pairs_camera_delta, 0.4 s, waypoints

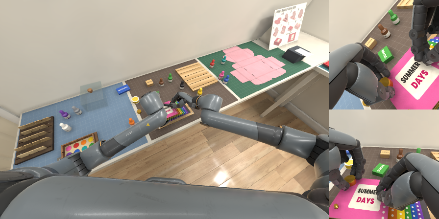R 44 -21 683, -62 49 61, -25 -86 44, 0, tips 16 41 123, 24 52 124, 6 50 124, -13 41 61. L -44 -13 683, 0 53 85, 11 84 -53, 21, tips 19 -29 124, 25 -66 125, 6 -68 124, -13 -40 66. Base. Head 4 56. Camera 640, 0 -56 -83

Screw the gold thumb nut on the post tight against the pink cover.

R: position x=+1 y=+2 z=+4 rotation rx=-0.4 ry=+0.3 rz=+0.0 thumb thumb_x=+1 thumb_y=+4 thumb_z=+0 index index_x=+0 index_y=-2 index_z=-1 middle middle_x=+0 middle_y=+0 middle_z=+0 ring ring_x=+0 ring_y=+0 ring_z=-1 | L: position x=-4 y=+2 z=+4 rotation rx=+0.0 ry=+16.9 rz=+25.2 grip=-21 thumb thumb_x=+1 thumb_y=-33 thumb_z=-15 index index_x=-1 index_y=+19 index_z=-6 middle middle_x=+0 middle_y=+18 middle_z=-7 ring ring_x=+0 ring_y=+0 ring_z=-3
